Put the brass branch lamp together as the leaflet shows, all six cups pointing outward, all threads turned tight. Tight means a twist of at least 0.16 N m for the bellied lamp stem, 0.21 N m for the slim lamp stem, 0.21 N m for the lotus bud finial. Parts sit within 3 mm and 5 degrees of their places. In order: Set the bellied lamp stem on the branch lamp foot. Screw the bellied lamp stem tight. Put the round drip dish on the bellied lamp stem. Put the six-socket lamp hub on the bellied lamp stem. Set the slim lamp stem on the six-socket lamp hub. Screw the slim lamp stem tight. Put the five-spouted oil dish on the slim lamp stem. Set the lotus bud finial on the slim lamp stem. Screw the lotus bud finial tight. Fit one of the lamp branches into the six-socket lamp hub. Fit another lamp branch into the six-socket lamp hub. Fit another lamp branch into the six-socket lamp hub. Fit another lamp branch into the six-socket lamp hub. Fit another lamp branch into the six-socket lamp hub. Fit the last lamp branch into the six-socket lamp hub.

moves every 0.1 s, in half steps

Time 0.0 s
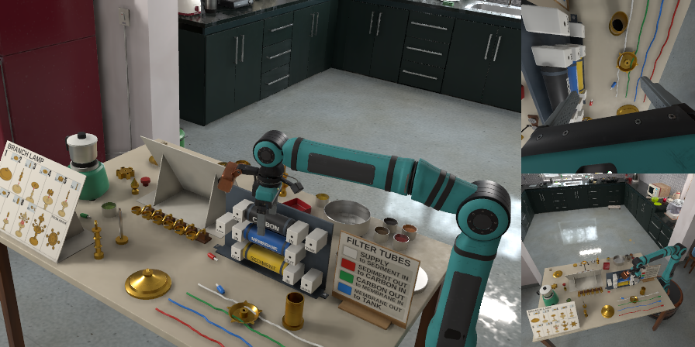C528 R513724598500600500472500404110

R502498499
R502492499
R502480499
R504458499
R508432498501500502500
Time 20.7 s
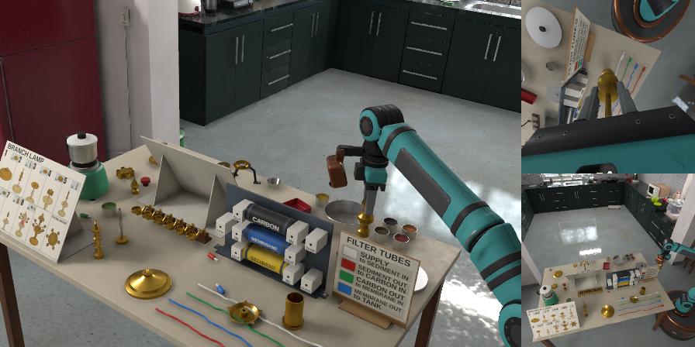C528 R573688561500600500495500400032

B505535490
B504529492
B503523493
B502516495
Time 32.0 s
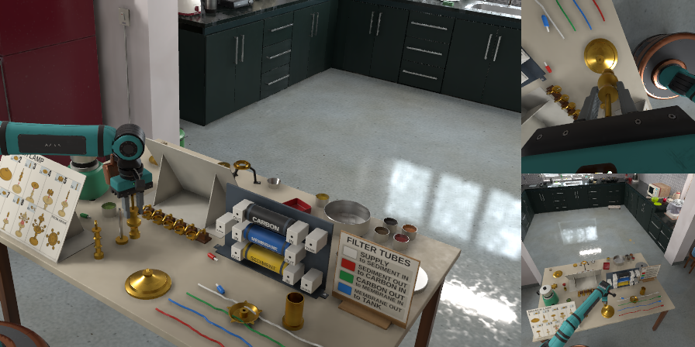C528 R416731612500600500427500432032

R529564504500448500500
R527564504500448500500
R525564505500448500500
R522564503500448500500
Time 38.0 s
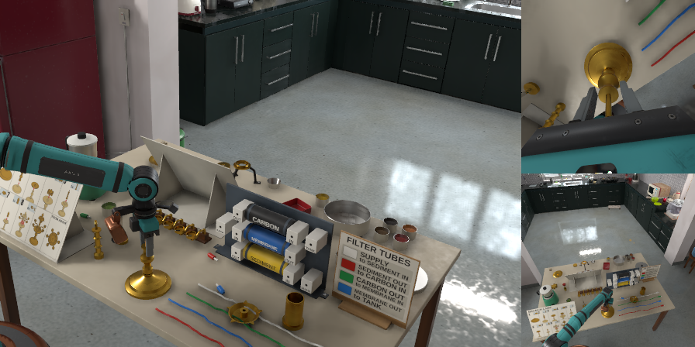C528 R424763613500600500547500412042

R496498498500476500500
R496498500500432500500
R496498500500390500500
R497496500500364500500
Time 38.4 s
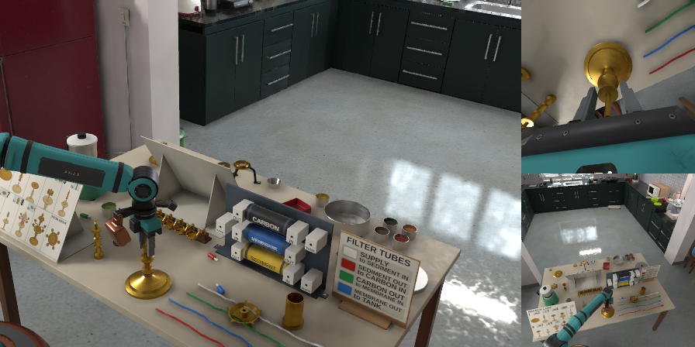C528 R424763612500600500570500428042

R497496500500352500500
R498496501499350498500
R498498501499348498500
R498498500500348498500
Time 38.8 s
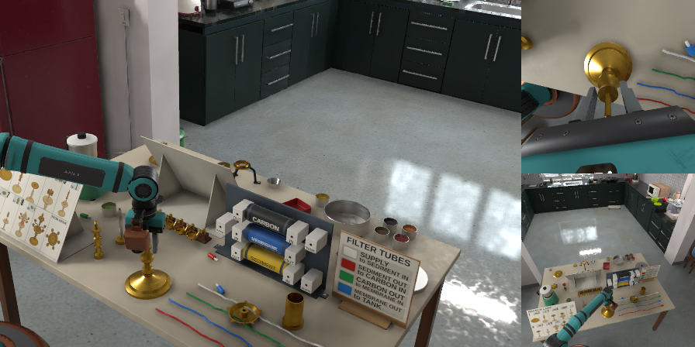C528 R424762612500600500600500502042

R498498500500348500500
R498498500500350500500
R498498499500350500500
R497498500500350500500
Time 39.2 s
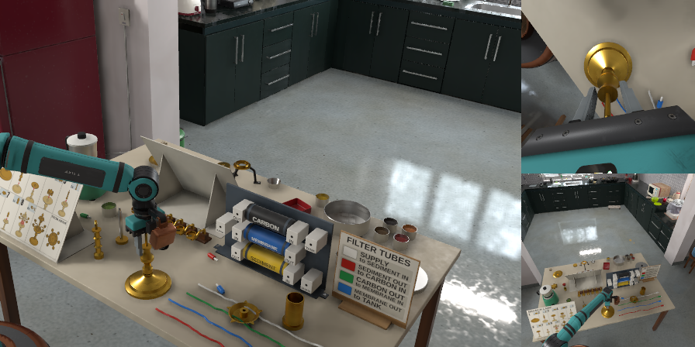C528 R424763612500600500566500575042

R497496500500350500500
R497496499500348500500
R497496499502348499500
R498498500502348500500
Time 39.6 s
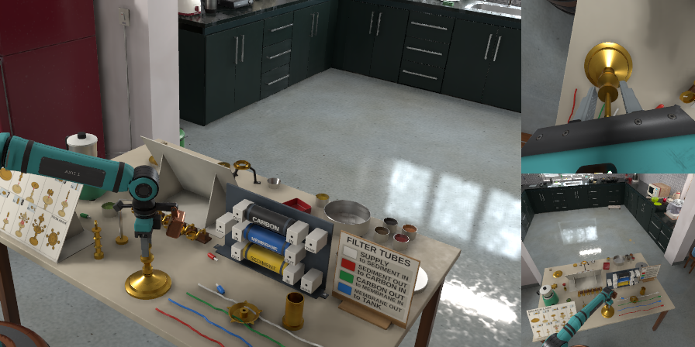C528 R424762612500600500489500599042

R498498500500350500500
R497498501501350498500
R497498501500350500500
R497496500500350500500
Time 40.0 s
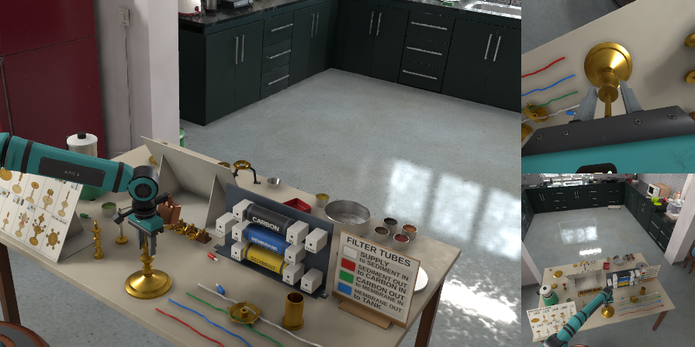C528 R424763612500600500419500559042

R497498500500348500500
R498498501500348500500
R498498500500348500500
R498498500500350500500
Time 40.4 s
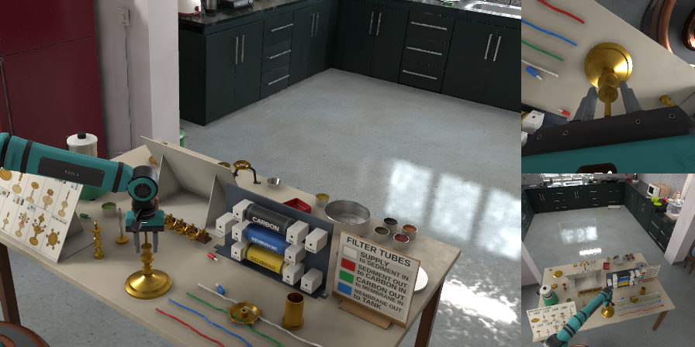C528 R424763612500600500402500479042

R498496500500350500500
R498496499500350500500
R497496500500374500500
R497498500499418501500
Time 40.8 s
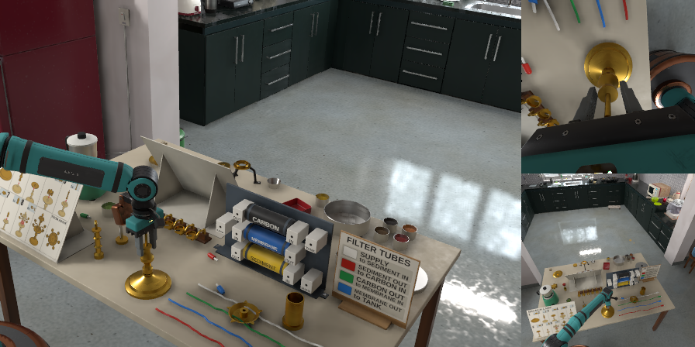C528 R424762612501600500447501415042

hold
hold
R498498501500496500485
hold
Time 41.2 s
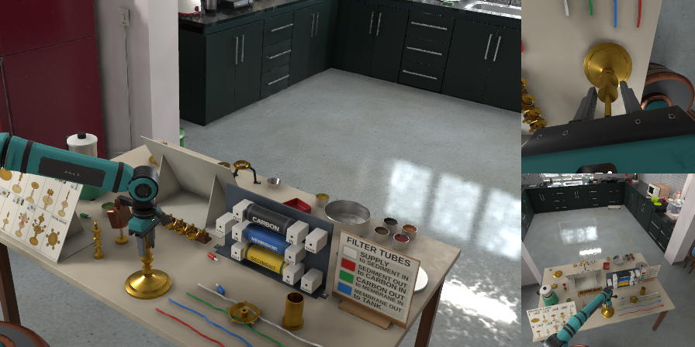C528 R424763612500600500463500407042

hold
hold
hold
hold
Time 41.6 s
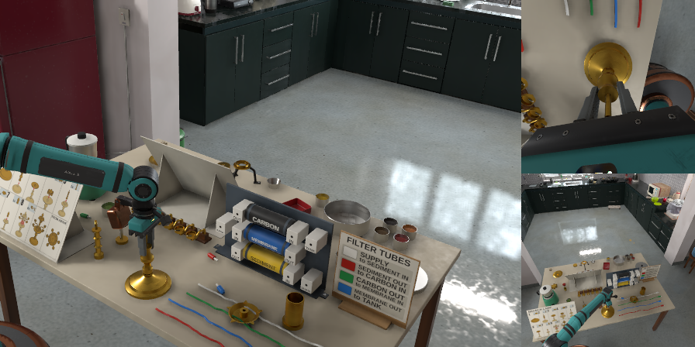C528 R424763612500600500463500407032

R498498501500526500500
R498498501500570500494
R498498501500612500500
R497498499500636500500
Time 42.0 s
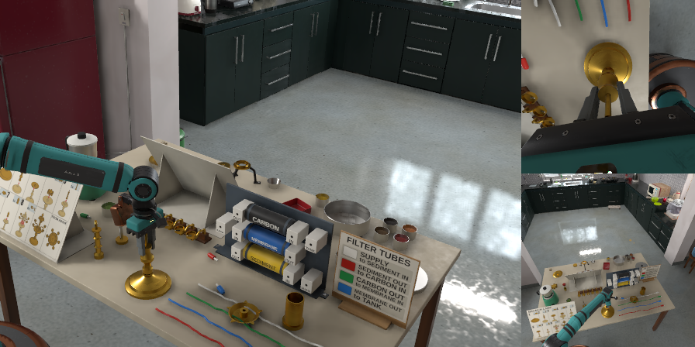C528 R424763612500600500438500421032

R497498500500646500500
R497496500500650500500
R497496501500650500500
R497496501500650500500
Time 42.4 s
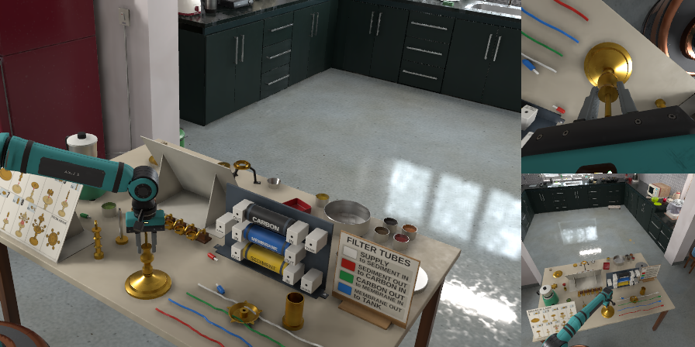C528 R424763612500600500400500491032

R498496500500650500500
R498496500500652500500
R498496501500652500500
R498496501500652500500
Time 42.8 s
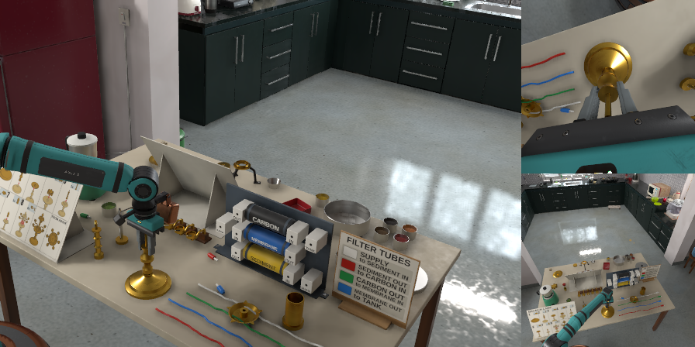C528 R424763612500600500426500567032

R497496500500650500500
R497496500500650500500
R497496501500650500500
R498496500500652500500
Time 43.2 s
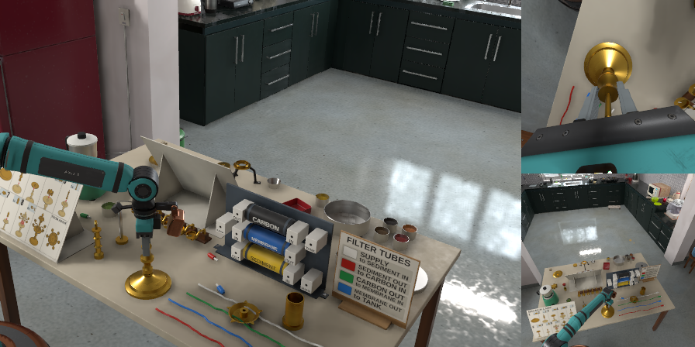C528 R424763612500600500500500600032

R498496500500652500500
R498496500500652500500
R498496501500652500500
R497496500500650500500
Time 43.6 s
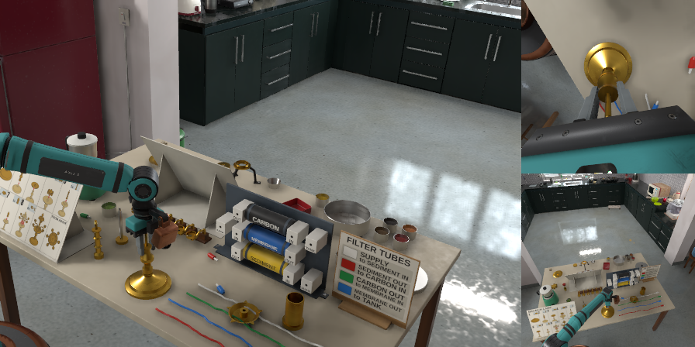C528 R424763612500600500574500567032

R497496500500650500500
R497496501500650500500
R498496499500652500500
R498496500500652500500
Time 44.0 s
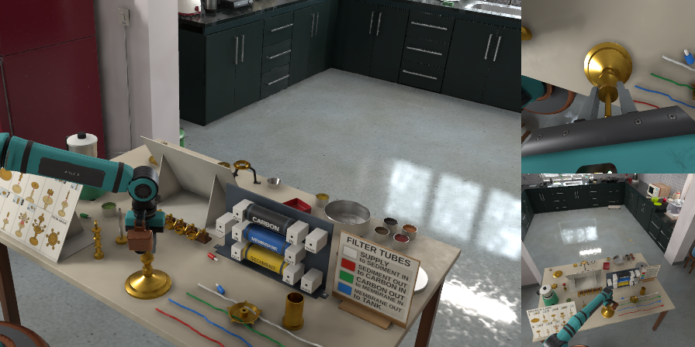C528 R424763612500600500600500491032

R498496500500652500500
R498496501500650500500
R497496499500626500500
R497496500500582500500
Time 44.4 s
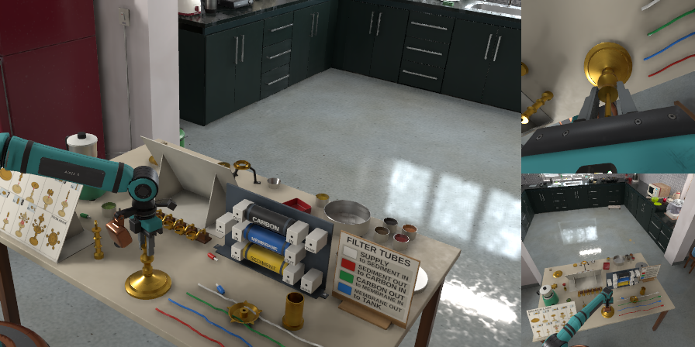C528 R424763612500600500562500422032

hold
hold
hold
hold
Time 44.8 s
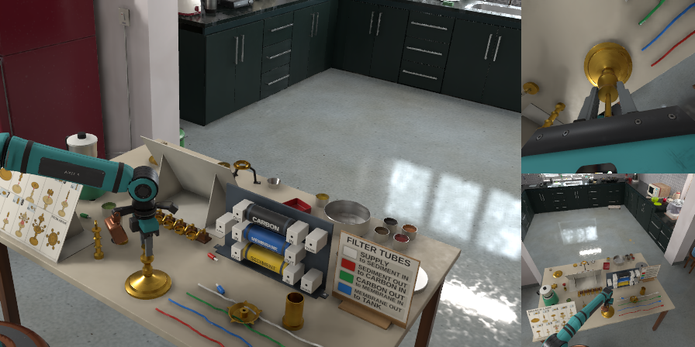C528 R424763612500600500548500412032

R497494501500500500510
hold
R497496501
hold
R498498499500494500500
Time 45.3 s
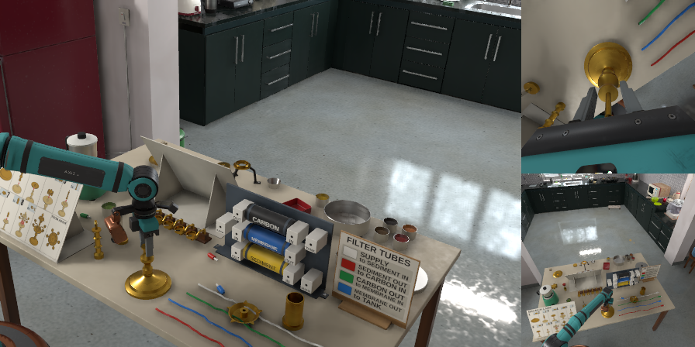C528 R424762612500600500548500412042

R498498499500456500500
R498498499500414500500
R497498501500378500500
R497498500500362500500
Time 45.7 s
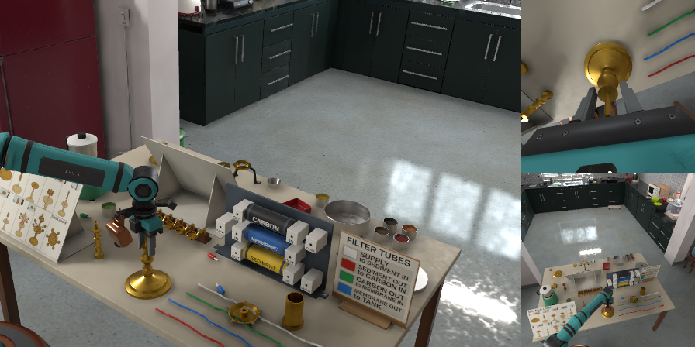C528 R424763612500600500575500434042

R497498500500358500500
R498498501499356498500
R498498501499356498500
R498496500500356498500
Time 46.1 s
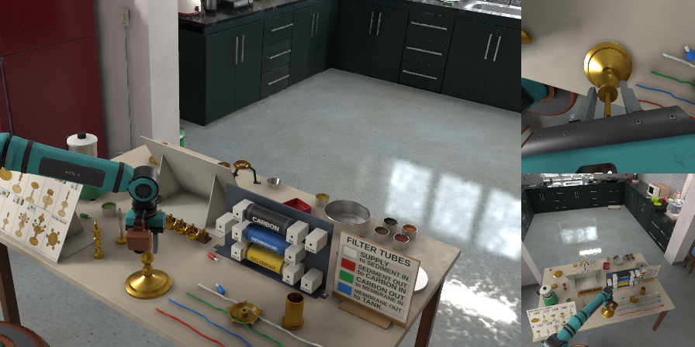C528 R424763612500600500600500507042

R496496500500356500500
R498496499500356500500
R497498501500354500500
R497498500500354500500
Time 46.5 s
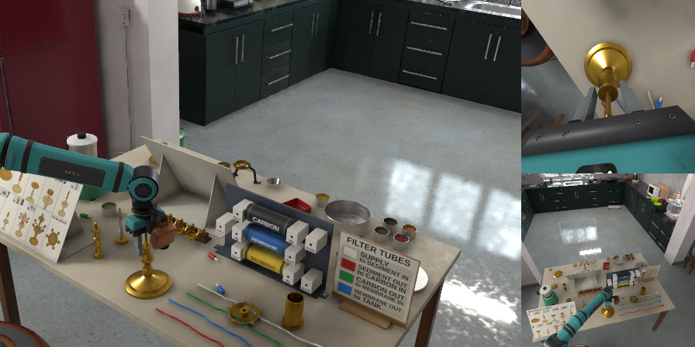C528 R424762612500600500565500576042

R497498500500354500500
R497498499502356499500
R498498501502356499500
R498498500500356500500
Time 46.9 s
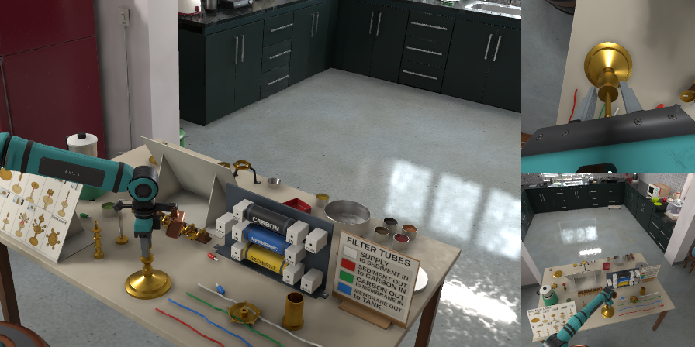C528 R424763612500600500490500600042

R498496500500356500500
R498496499500356500500
R497496501500356500500
R497498500500356500500
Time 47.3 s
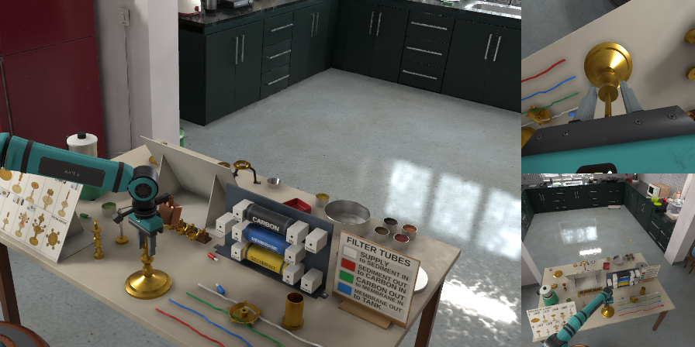C528 R424762612500600500422500563042

R497498500500354500500
R497498499500354500500
R498498501500354500500
R498498500500356500500
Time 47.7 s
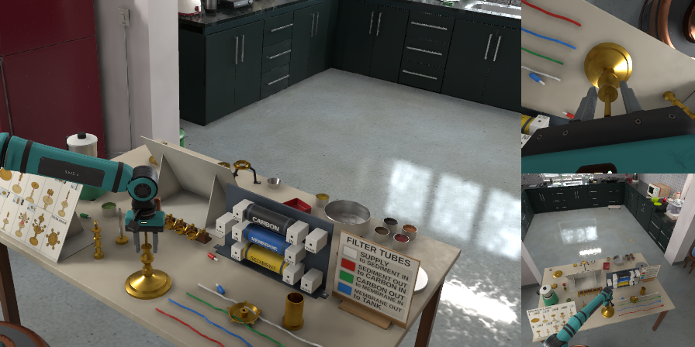C528 R424763612500600500401500488042

R498498500500356500500
R498498499500356500500
R497496501499356502500
R499496502499362502500
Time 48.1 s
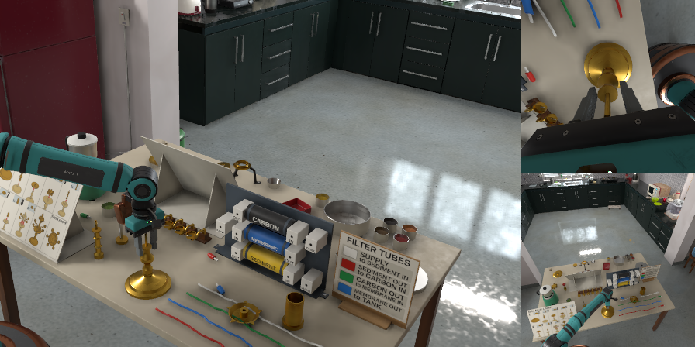C528 R424763612501600500439500420042

R498496501500400500500
R498498501500442500500
hold
R498498500500494500485
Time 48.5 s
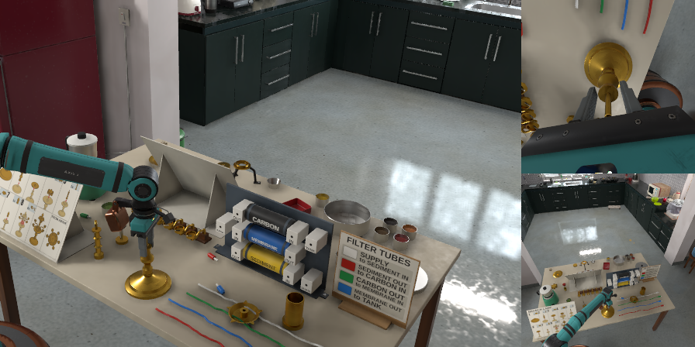C528 R424762613500600500479500402042

hold
hold
hold
R498498500500508500500
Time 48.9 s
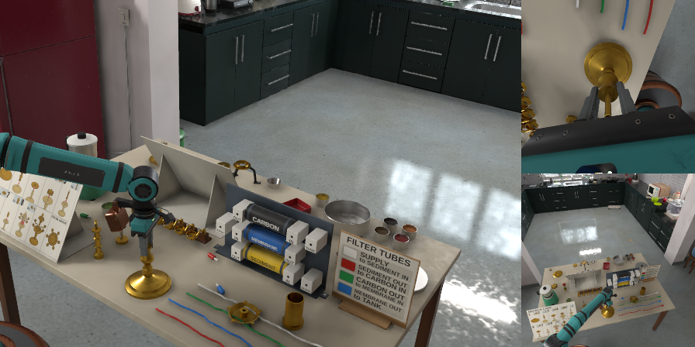C528 R424762612500600500479500402032

R498498500500544500494
R498498500500586500500
R498498501500622500500
R497498499500638500500
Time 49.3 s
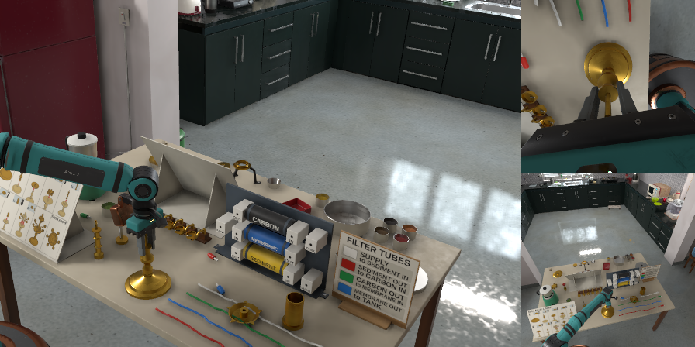C528 R424763612500600500438500421032

R497498499500642500500
R497498500500644500500
R497498500500644500500
R497498501500644500500
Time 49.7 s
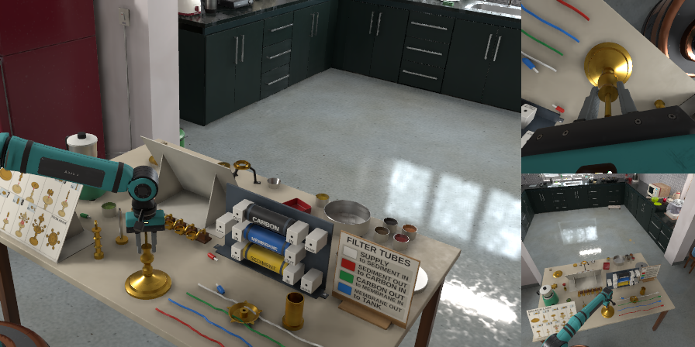C528 R424763612500600500401500489032

R498498500500644500500
R498496500500644500500
R498496500500646500500
R498496501500646500500
